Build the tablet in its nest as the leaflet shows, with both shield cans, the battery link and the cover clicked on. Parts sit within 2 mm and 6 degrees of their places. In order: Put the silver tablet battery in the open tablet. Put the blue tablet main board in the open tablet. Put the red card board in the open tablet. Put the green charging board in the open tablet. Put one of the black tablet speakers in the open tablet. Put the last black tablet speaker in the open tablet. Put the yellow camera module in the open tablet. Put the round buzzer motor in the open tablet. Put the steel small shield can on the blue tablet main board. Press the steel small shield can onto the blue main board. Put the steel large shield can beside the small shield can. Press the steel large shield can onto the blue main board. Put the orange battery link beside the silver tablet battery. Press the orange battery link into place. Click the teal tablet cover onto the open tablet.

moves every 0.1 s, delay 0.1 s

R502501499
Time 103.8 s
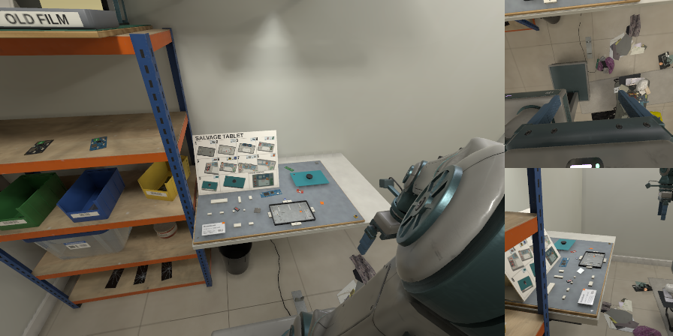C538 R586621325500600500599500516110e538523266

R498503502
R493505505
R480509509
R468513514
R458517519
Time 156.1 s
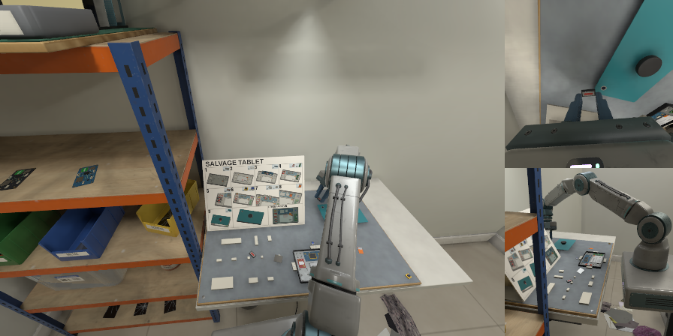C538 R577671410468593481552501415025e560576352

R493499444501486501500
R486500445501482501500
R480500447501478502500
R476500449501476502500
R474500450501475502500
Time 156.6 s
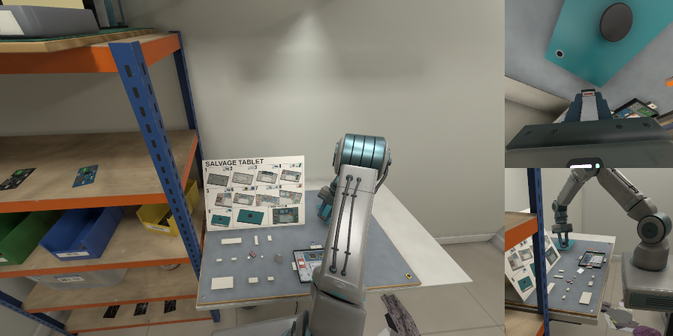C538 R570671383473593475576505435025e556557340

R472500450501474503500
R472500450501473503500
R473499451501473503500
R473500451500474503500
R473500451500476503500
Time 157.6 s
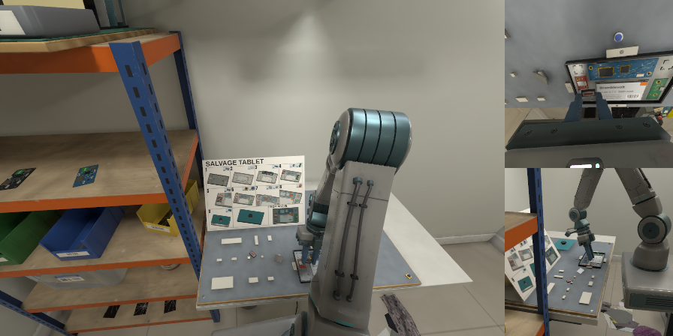C538 R545672336490592462599513505025e543538322

R494506489500496501500
R497504496
hold
hold
hold
hold
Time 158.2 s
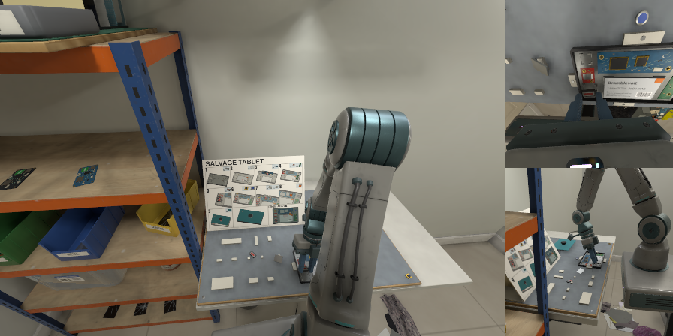C538 R544673334490592462599514508025e543539322

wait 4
R501503499
R501506499
R501507499
R501505499
R501504499
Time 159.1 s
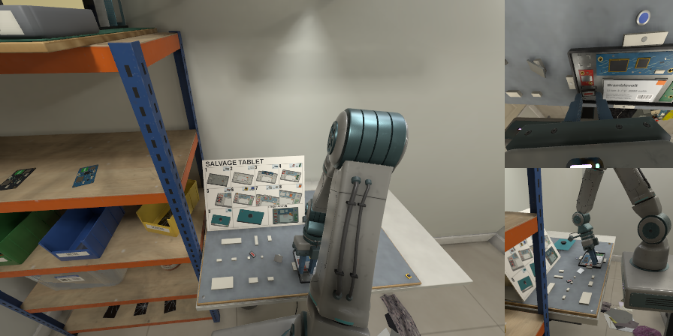C538 R544676333490592462599514508025e544540324

R500503500
hold
hold
R500500500
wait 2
R500500500499500500510
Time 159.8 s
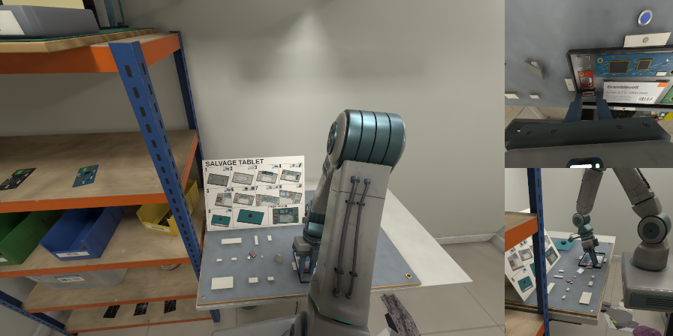C538 R544676333490592462599514508025e544540324

R500500500499500500504
R500497500
R500490499
R500488499
R500492500
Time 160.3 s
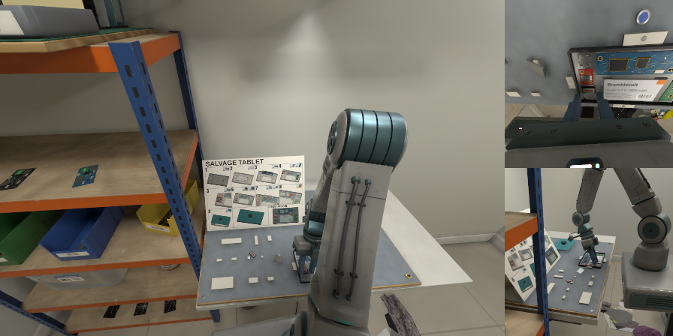C538 R544673333490592461599514507029e543539322

hold
hold
hold
R498496501500501499500
R493493503500502499512
R480493508501508499500
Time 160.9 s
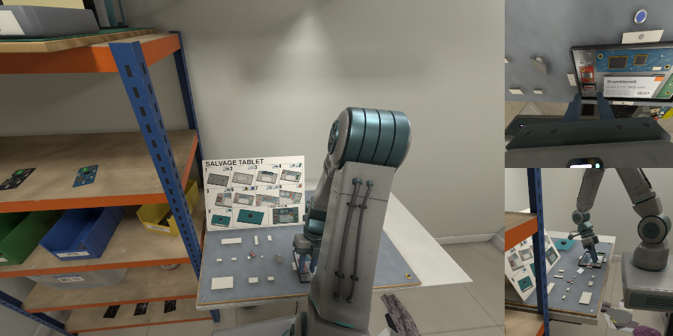C538 R543672334490592461599514507029e542538320

R466497514500515498500
R455500518500522496500
R450501520499527496500
R449500520499531496500
R450500521499532496500
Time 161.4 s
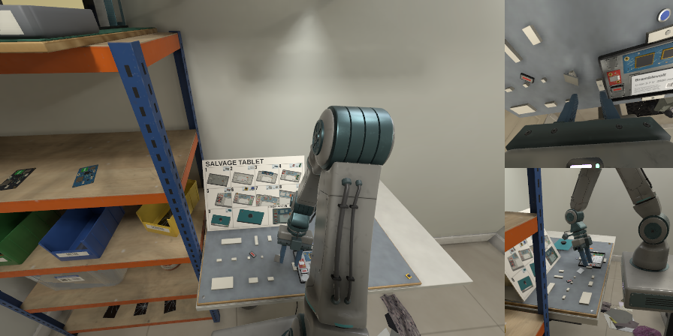C538 R525671341483592465596508474041e534538322

R451500520498530496500
R454500519498526497500
R461501516498520498500
R469503513499515498500
R480504508499509499500
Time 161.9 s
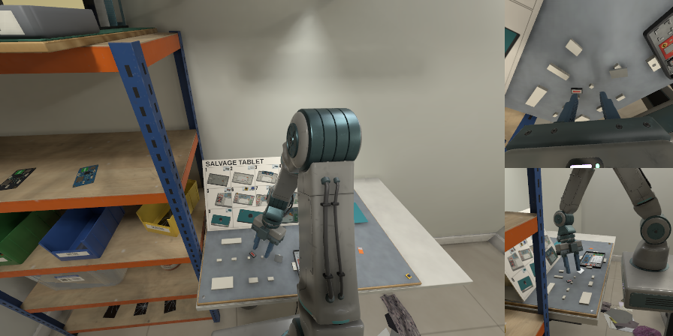C538 R502671350475593472576500435041e524540325

R488504505500505500500
hold
hold
R500500500
hold
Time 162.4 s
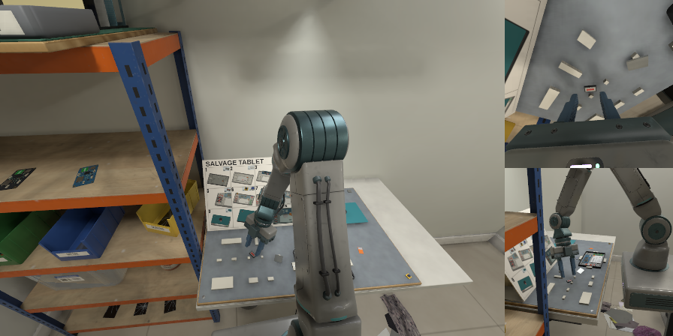C538 R498673352474593473572500430041e523541326

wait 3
R499505497500500500494
R498510495
R498512494
R498509495
R499506496
